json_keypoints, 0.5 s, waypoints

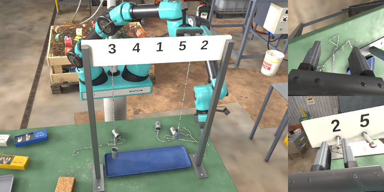R 785 180 545, 99 -5 14, -5 -100 1, 26. L 746 336 55, 41 9 -91, 82 -47 33, 60. Camera 1525 -184 910, -78 21 -60, 23 97 4
{"right": {"points": [666.2, 186.1, 529.2, 786.1, 203.2, 545.3, 783.8, 157.5, 545.6]}, "left": {"points": [696.6, 325.6, 164.1, 778.7, 317.5, 68.4, 713.4, 354.9, 42.3]}}

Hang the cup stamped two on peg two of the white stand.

{"right": {"points": [689.0, 185.3, 528.0, 808.8, 199.4, 544.2, 806.7, 158.9, 544.5]}, "left": {"points": [695.7, 326.0, 163.5, 778.7, 317.5, 68.5, 713.7, 355.3, 41.8]}}
